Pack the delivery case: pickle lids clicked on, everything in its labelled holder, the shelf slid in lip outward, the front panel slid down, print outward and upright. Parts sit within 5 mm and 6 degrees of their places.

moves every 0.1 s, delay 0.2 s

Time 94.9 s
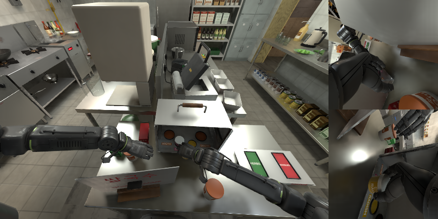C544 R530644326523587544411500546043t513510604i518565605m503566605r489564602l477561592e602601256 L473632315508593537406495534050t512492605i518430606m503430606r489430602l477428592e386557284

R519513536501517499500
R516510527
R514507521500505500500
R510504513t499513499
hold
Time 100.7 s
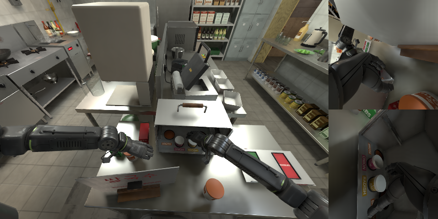C544 R543644332511598517431495573081t513482599i518595601m503595602r490595600l476591584e608596253 L473632315508593537406495534050t512492605i518430606m503430606r489430602l477428592e386557284

R524500460477506530500t500500499i500494502m500497501
R524500460477506530500t500497498i500498500m500499500
R525501461477507530500t500502501l500501499
R524502461478507530500t500503502m500501500
R524502460478507530500l500500499
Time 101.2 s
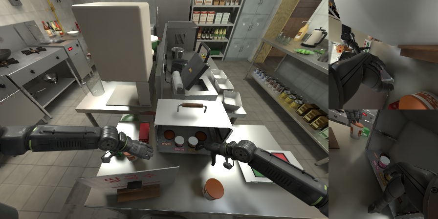C544 R551644315471595486439493579081t513484600i518587605m503592604r490593601l476591584e619584243 L473632315508593537406495534050t512492605i518430606m503430606r489430602l477428592e386557284

R522502460478507531500t500502501
R521502460478507531500l500501499
R519502460479507530500l500501499
R517502463481506527500l500501499
R513502469485505522500l499501499
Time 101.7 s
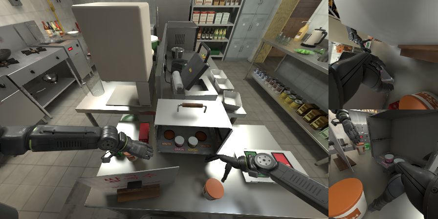C544 R559645298435567465450496586081t513487602i518588604m503593604r490593601l477588586e621582232 L473632315508593537406495534050t512492605i518430606m503430606r489430602l477428592e386557284

R509501477489503516500l499501499
R505500486493502510500
R502500493
hold
hold
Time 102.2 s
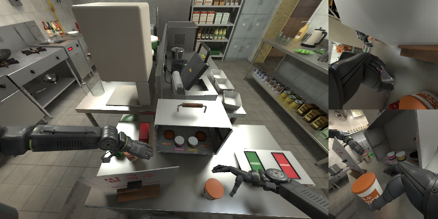C544 R563644288419542460455500589081t513487602i518588604m503593604r490593601l477586587e620584228 L473632315508593537406495534050t512492605i518430606m503430606r489430602l477428592e386557284

hold
R493502495
R487504492
R483505490
R482504491
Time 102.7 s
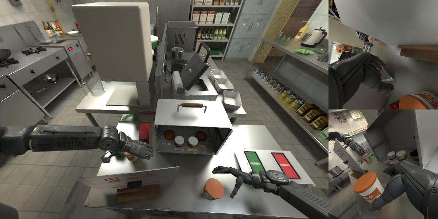C544 R562645287418540459455500590081t513487602i518589604m503593604r490593601l477586587e619584227 L473632315508593537406495534050t512492605i518430606m503430606r489430602l477428592e386557284

R483504491
R484504492
R485505491
R486504492
R489503494
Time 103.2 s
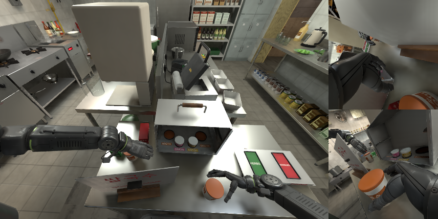C544 R555647284418540459455500590081t513487602i518589604m503593604r490593601l477586587e618586226 L473632315508593537406495534050t512492605i518430606m503430606r489430602l477428592e386557284

hold
hold
Rt500503501i500497501m500497501r500496501l499497502
Rt500509502i500492501m500491501r500491501l500492504
Rt500512502i500488501m500488501r500488501l500490505
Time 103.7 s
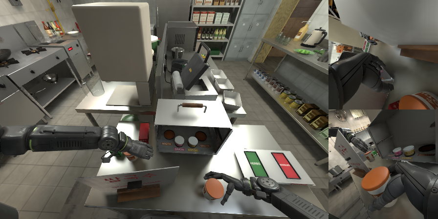C544 R553648283418541459455500589081t513487602i518588604m503592604r490593601l477586587e618587225 L473632315508593537406495534050t512492605i518430606m503430606r489430602l477428592e386557284

R500499499i500491500m500490501r500489501l500490503
Rt500510500i500506498m500489500r500488500l500496502
Rt500506500m500493500r500494500l500497501
Rt500501500r500495500l500499500
Rt500505501i500496501m500499500r500499500l500501500
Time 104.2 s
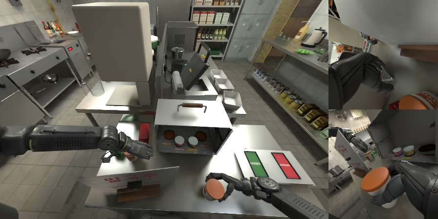C544 R553648283418540459455500590067t513501604i517584605m503577605r490575602l477575592e618587225 L473632315508593537406495534050t512492605i518430606m503430606r489430602l477428592e386557284

Rt501515501i500490502m500497500
Rt501525499i500486502m500495500
Rt501525498i500488501m500493500r500496500
Rt501523498m501491500r500495500
Rt501522498m501491499
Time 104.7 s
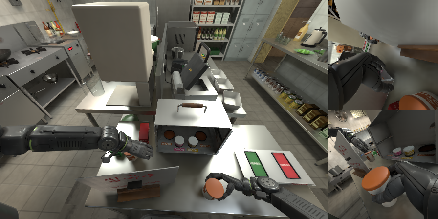C544 R553648283418541459455500589061t513504605i518579606m503578605r490576602l477576591e618587225 L473632315508593537406495534050t512492605i518430606m503430606r489430602l477428592e386557284

Rr500495500
Rr500495500
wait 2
R499487500
R497476502
R490467510499501501500
R480467520
R470475534499499503500
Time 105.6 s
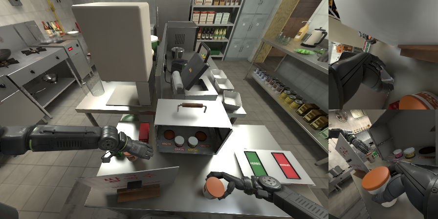C544 R552643284418540459456500590061t513504605i517578606m503577605r490575602l477576591e620583225 L473632315508593537406495534050t512492605i518430606m503430606r489430602l477428592e386557284

R461485544499496504500
R454492549499497504500
R450493549499501502500
R447491546499509501500e478525535
R446488544499516499500
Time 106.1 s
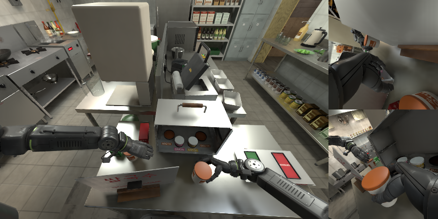C544 R537636300417536457453500589061t513504605i517578606m503577605r490575602l477576591e614594237 L473632315508593537406495534050t512492605i518430606m503430606r489430602l477428592e386557284

R448488544499524498500
R452490544500530497500
R461492538501529499500
R470493530502525501500t499522498m500492500e502471554
R480497524502521501500e501465556
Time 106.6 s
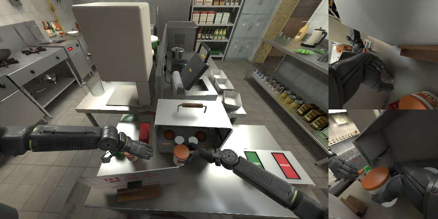C544 R516634319410538482482503598061t513504605i517578606m503577605r490575602l477576591e609597251 L473632315508593537406495534050t512492605i518430606m503430606r489430602l477428592e386557284

R487503523500521498500
R489511528500525497500
R487516535500529496500
R487519538501529496500
R489519538500527496500
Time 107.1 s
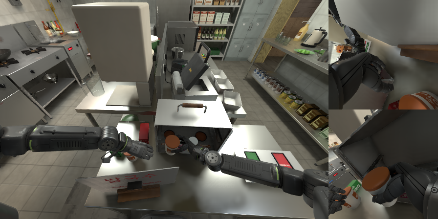C544 R508635331408538512514502599061t511504605i517578606m503578605r489575602l477576591e605589270 L473632314508593537406495534050t512492605i518430606m503430606r489430602l477428592e386557284

R493515534500520497500t502522498
R498510531
R501505529500506499500
R503503528
R504502528
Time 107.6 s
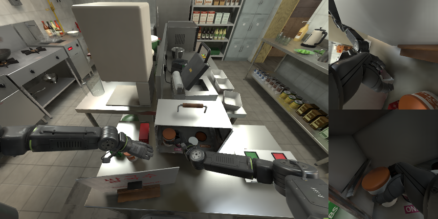C544 R506641346415541534538500593061t512504605i517578606m503577605r489575602l477576591e594593278 L473632314508593537406495534050t512492605i518430606m503430606r489430602l477428592e386557284

R504502527
R504501526
R504501524
R503501517
hold
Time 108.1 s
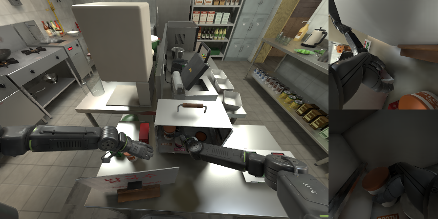C544 R507642357416541535539500592061t512504605i517578606m503577605r489575602l477576591e590593281 L473632314508593537406495534050t512492605i518430606m503430606r489430602l477428592e386557284

hold
hold
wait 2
R500501499
R500503498500501499500
R500505498
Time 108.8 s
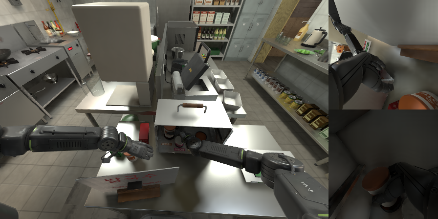C544 R508642360416541535539500592061t512504605i517578606m503577605r489575602l477576591e589593282 L473632314508593537406495534050t512492605i518430606m503430606r489430602l477428592e386557284

R500506498
R500506499500500499500
R500506499
R501505499
hold
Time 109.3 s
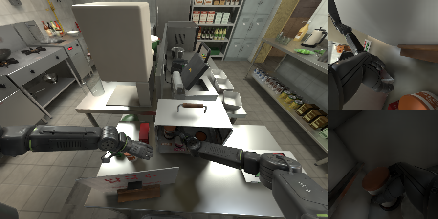C544 R507645360417542536539500592061t512504605i517578606m503577605r489575602l477576591e587595282 L473632314508593537406495534050t512492605i518430606m503430606r489430602l477428592e386557284

hold
hold
R500500499
hold
Rt501521498i499492500r501495500
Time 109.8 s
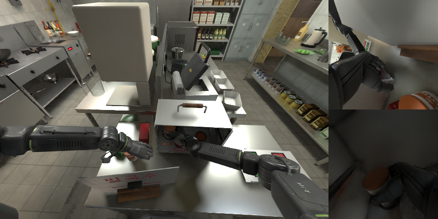C544 R507646360417542536539500592061t513504605i518578606m503577605r490575602l477576591e587595282 L473632315508593537406495534050t512492605i518430606m503430606r489430602l477428592e386557284

Rt500510500i499496501m500496500r500498500
Rt499500500i500501500m500501500r500501500
Rt499499500l500501500
Rt500499500i500502500m500502500r500502500l500502499
Rt500499500i500502500m500503500r500503500l500503499
Rt500497500i500503500m500504500r500504500l500504498
Rt500490499i500509497m500509500r500511500l500509496
Rt500487498i500512495m500511499r500511499l500509495
Ri500509496r500509499
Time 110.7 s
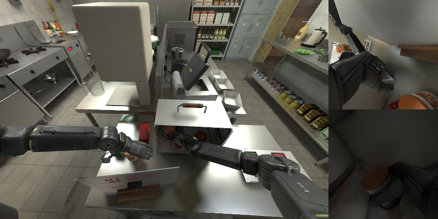C544 R507646360417542536539500592073t513498605i518584606m503583605r490581602l477579590e587595282 L473632314508593537406495534050t512492605i518430606m503430606r489430602l477428592e386557284

Ri500504498r500506499
Ri500499501l499504498
hold
R505498497
R512495494l499503498
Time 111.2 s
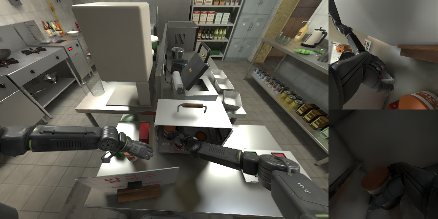C544 R507646360417542536539500592081t513487603i518592603m503592604r490592601l477586587e587595282 L473632314508593537406495534050t512492605i518430606m503430606r489430602l477428592e386557284

R520493491
R525492489
R524492488
R521492489l500503498
R515494492
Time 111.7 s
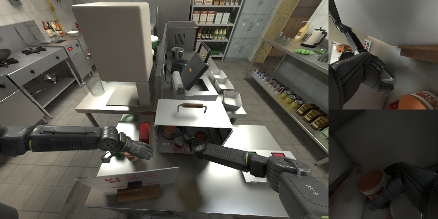C544 R514644357417543536540500592081t513488603i518591603m503592604r490592601l477587586e594593278 L473632314508593537406495534050t512492605i518430606m503430606r489430602l477428592e386557284

R509496495
hold
hold
hold
R500495485505498500500t499499499i500501499m500501499r500501500l499503498e506501493 L488495505501497500500
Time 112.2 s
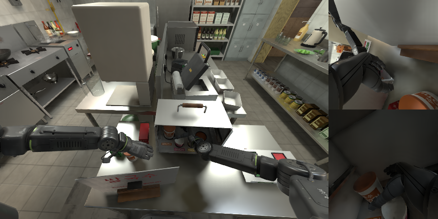C544 R518643355417542536539500592081t513488603i518591603m503592604r490592601l477588585e597592276 L473632314508593537406495534050t512492605i518430606m503430606r489430602l477428592e386557284

R500491469511495499500 L474490512501493499500
R499484450519491497500l499503498 L458483521502489499500
R498478438525488496500i500501500 L447478526503485499500
R496475435530486494500e521502467 L440475531504483499500
R494473438533485493500e518498474 L437474533504482499500
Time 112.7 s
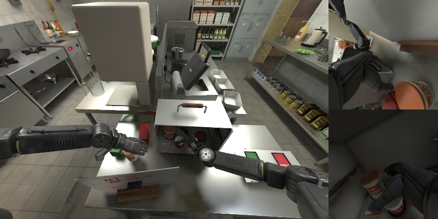C544 R518639342415539536532483593081t512487602i518592602m503592603r490593601l476590584e603593269 L462628320506592539403496524050t512492605i518430606m503430606r489430602l477428592e380555275

R491474447534484492500e513496484 L437475533504482499500
R488477456535484490500e508496492 L441476531504483499500
R486480466534483489500 L450480526504486499500
R484484474534483487500 L462484520503489499500
R483488482533484485500 L476490511
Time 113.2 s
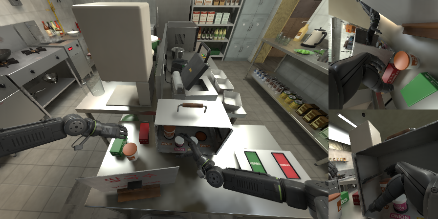C544 R515629323413534535509440580081t512487602i518592603m503593603r490593601l476590584e608591262 L438618333498590544400497501050t512492605i518430606m503430606r489430602l477428592e374552261

R481492488533484484500
R479496493532484483500
R477499497531484481500
R476503499530485480500e487493526
R474506500530486479500e485492528
